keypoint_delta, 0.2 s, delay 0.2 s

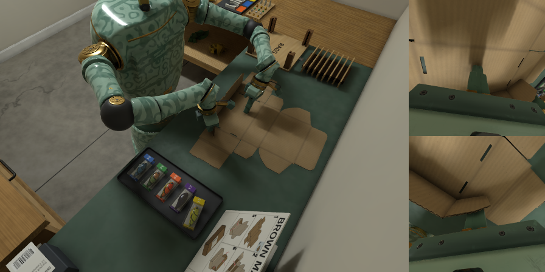R 23 780 574, 8 100 3, 29 0 -96, 0. L 186 801 686, -28 92 -29, -52 -39 -76, 0. Base. Camera 817, 0 82 57, 100 0 0

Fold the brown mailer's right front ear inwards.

R545504524507494533498501523 L499510499496499500501502507 B500500500
